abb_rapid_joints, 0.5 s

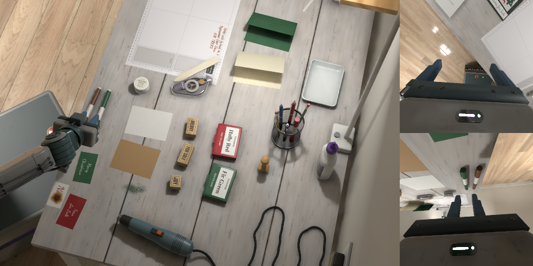R joints -44 32 116 71 -31 117, 280 -273 78, 55 53 -64, -69 72 0, 25. L joints 44 0 60 0 -103 0, 724 239 197, 0 0 -100, 0 -100 0, 110. Torso joints 876. Camera 142 -1138 1698, 21 37 -90, 86 -50 -1
T_ROB_R: MoveAbsJ [-44.0,31.5,115.6,70.6,-31.4,117.4], vmax, fine, tool0;
T_ROB_R: g_MoveTo 24.5;
T_ROB_L: MoveAbsJ [43.6,0.0,59.8,-0.1,-103.4,0.0], vmax, fine, tool0;
T_ROB_L: g_MoveTo 110.0;
Set_torso [875.5];

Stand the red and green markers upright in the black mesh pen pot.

T_ROB_R: MoveAbsJ [-41.4,27.5,104.2,98.4,-31.7,86.0], vmax, fine, tool0;
